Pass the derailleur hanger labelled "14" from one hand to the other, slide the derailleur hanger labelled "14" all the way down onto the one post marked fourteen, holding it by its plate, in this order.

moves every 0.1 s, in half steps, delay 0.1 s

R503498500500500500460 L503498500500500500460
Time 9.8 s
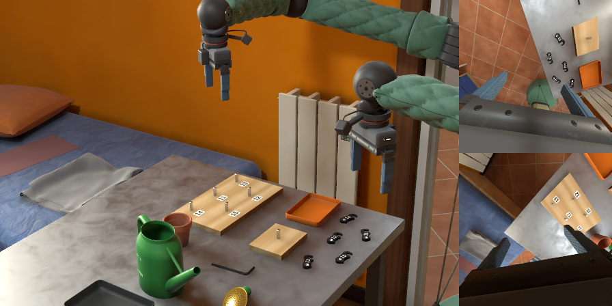C525 R487682735500600500537500407110e549643844 L570688610500600500463500593110e679651548

R502500499499504498460 L502502506500492500460
R499502496498508497460 L500508513497478500460
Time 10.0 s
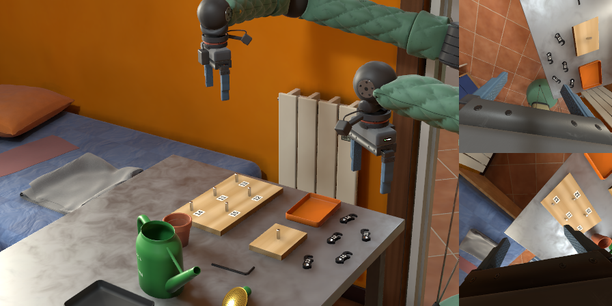C525 R487682735500600500536500407108e549643844 L570688610500600500463500593097e679651548

R498506491498514494460 L498516524496462498461
R496508488497518492460 L498524530496448498500
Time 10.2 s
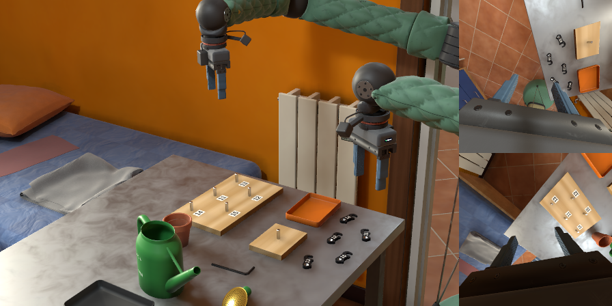C525 R487683734502600499532498405065e549644844 L570690612501600499453501588058e678652548

R495510486495522491475 L497528532496438498500
R495510484496526488500 L498532537496432498500e458500515
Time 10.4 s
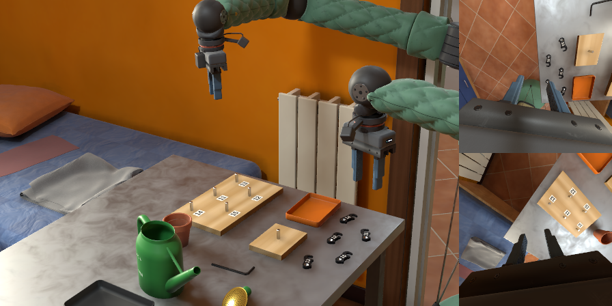C525 R486684732505600498525496403032e548644842 L569693615502600498436503576047e675652549

R494512479496530488500 L499532541495430496500e457496516
R493514478495532486500 L501532540493430498500e457500516
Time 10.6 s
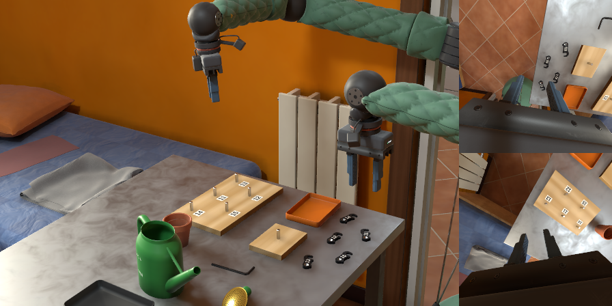C525 R485685730509599495515494401032e547645840 L569697619504600497418505557047e672652550

R492516476495534486500 L499534541493428498500e457504516
R490514475495534486500 L498534540496426498500
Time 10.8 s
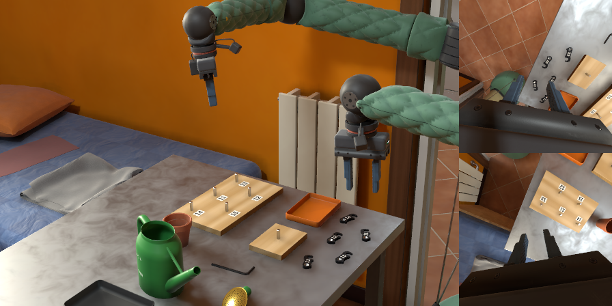C525 R484687728514599492502492400032e546647838 L569701624506600495406507533047e668651551

R492514473492534486500 L498532540496428498500
R492514473492536486500e488518474 L499532541493428498500
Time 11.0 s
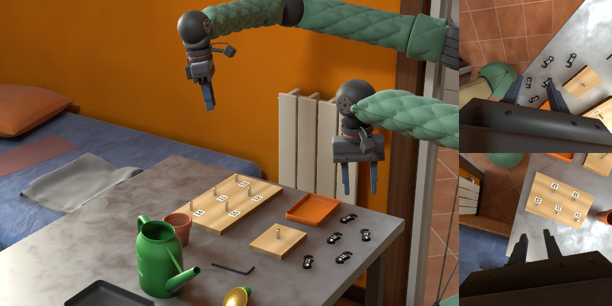C525 R483689725518598488489490401032e545648836 L568705628508600496401509506047e665651552

R492516476495536486500e487514470 L499532541493430498500
R490514475493536485500 L499534541495428496500
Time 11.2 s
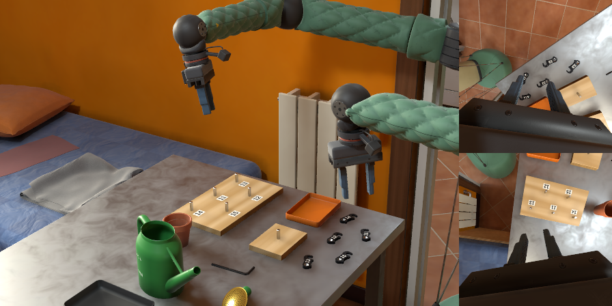C525 R482691722521596483475488404032e544650835 L568709632511599495403509480047e661652554

R489516473493536485500 L498536540496428498500
R489516473493534485500 L498534540494428499500e462512517
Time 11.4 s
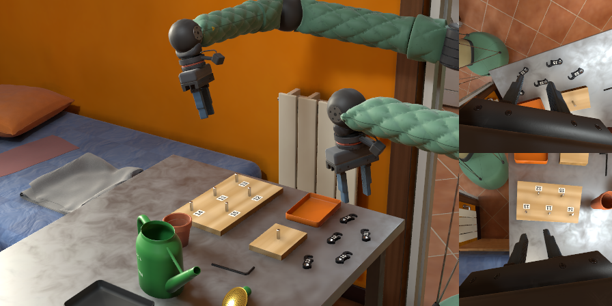C525 R480693719524594478461488409032e544651833 L567713637513599496412510454047e657652556

R491516472493534485500 L499534541493428498500e461510518
R492512473493534488500 L499532541495428496500e460508521
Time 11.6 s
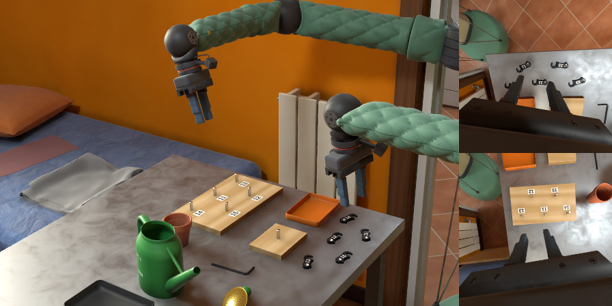C525 R479696715527592471446489416032e543653831 L567718642515599498432509427047e652653558

R490514475493536488500 L497534542496426498500
R489514473493536485500 L496534541496428498500
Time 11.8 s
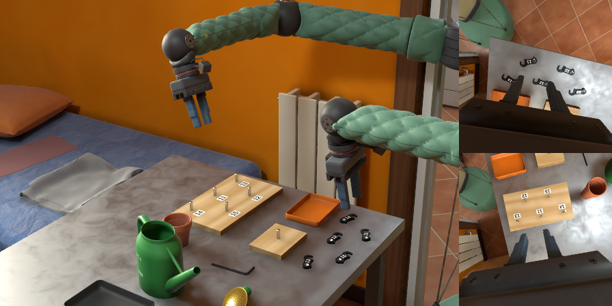C525 R477698713527590465435490425032e542655831 L566722647516599501455508411047e649654560

R489512473493534485500 L498532540495430496500
R490514475495532486500 L498532540493430498500
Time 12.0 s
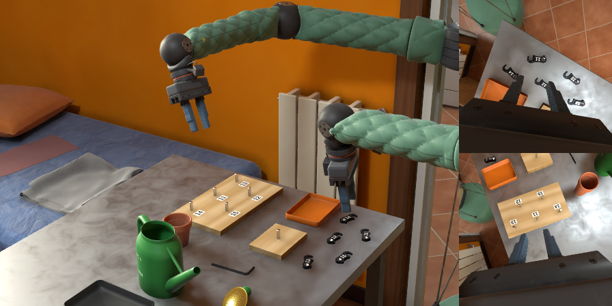C525 R476700709527587460425493434032e542657830 L566726651517598503480507402047e646656561

R491512479494530489500 L498532540494430499500e468512520
R491508482495526491500 L498532540496430498500
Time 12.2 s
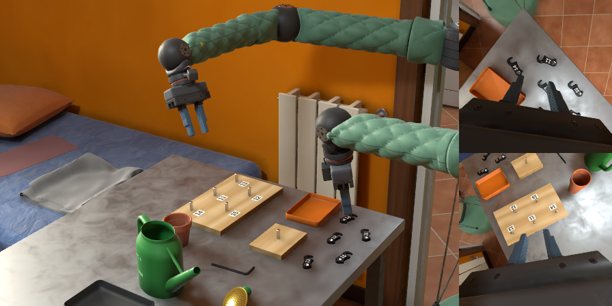C525 R475701708527586456419495441032e542658830 L565729655517598505500505400047e644656562

R493506485495522491500e492514481 L497530538496434498500
R495506484497518492500e492508476 L497526532496440498500
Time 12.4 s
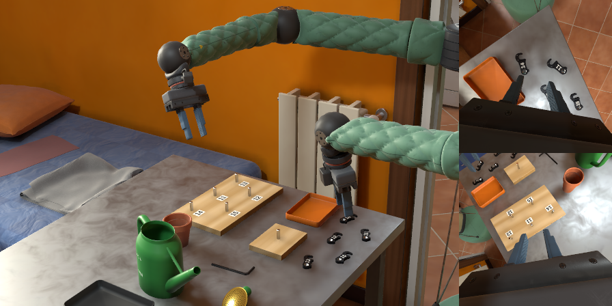C525 R473702706526584452414497449032e542660830 L565732659516598507525503403047e642657563

R496506488498514494500 L498522524496454498500
R497504490498512497500 L501516517497468500500
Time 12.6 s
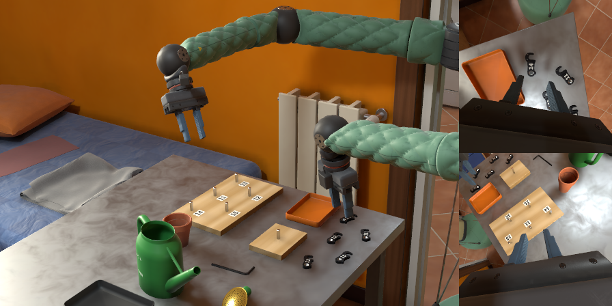C525 R473704704525583450411499454032e541660829 L564736662516598509545501411047e640657565

R499498493499508498500 L500506510498482501500
L502500503500492500500
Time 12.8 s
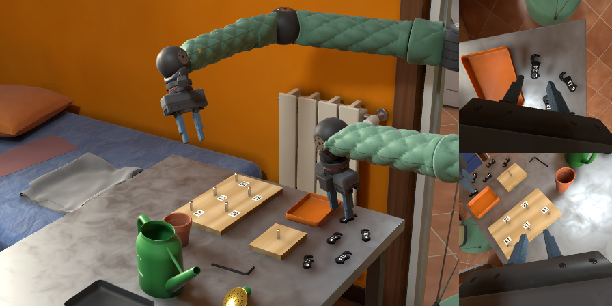C525 R472704703524582448409500458032e541660829 L564737664515598509554500416047e638658566

L503496500
hold
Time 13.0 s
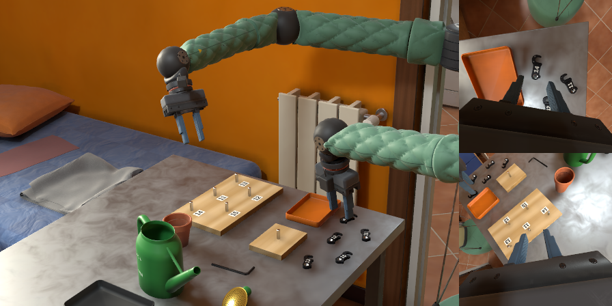C525 R472704703524582448409500458032e541660829 L564737664515598510556500417047e638658566

hold
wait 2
R506494498 L504496499
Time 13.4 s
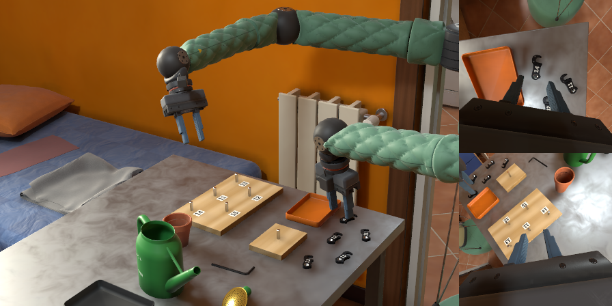C525 R472704703524582448409500458032e541660829 L564737664515598510556500417047e638658566

hold
R504494499 L503496498
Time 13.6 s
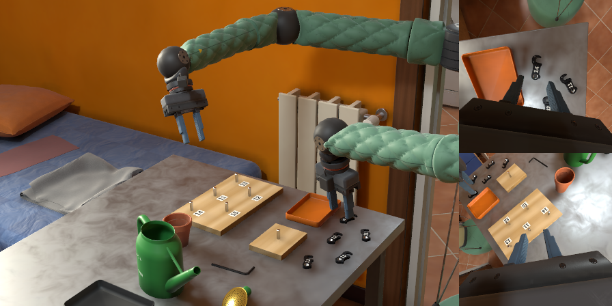C525 R472704703524582448409500458032e541660829 L564737664515598510556500417047e638658566

hold
hold
L503498500500500500484
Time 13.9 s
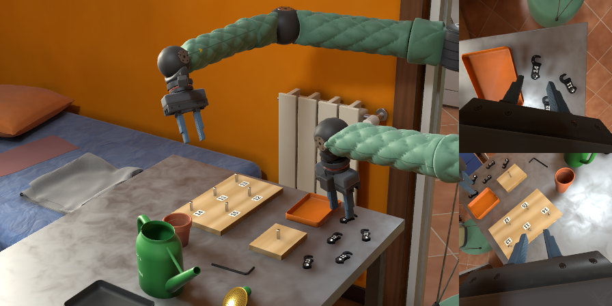C525 R472704703524582448409500458032e541660829 L564737664515598510556500417047e638658566

L503502500
L503506500500502500500
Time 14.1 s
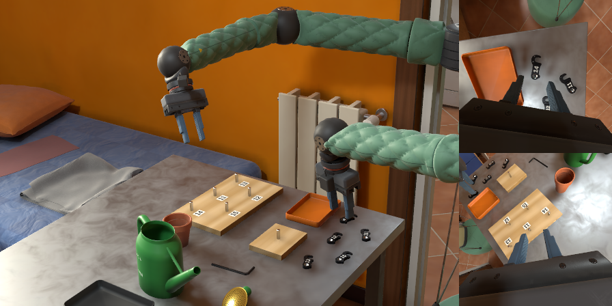C525 R472704703524582448409500458032e541660829 L564737664515598510556500417039e638658566

L503508500
L503510500
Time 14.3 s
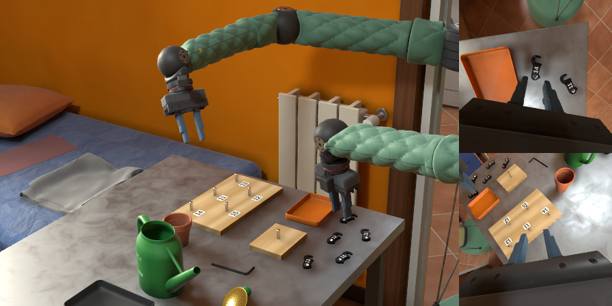C525 R472704703524582448409500458032e541660829 L564738664515598510555500416031e638659566

L503508500
L503508500500502503500
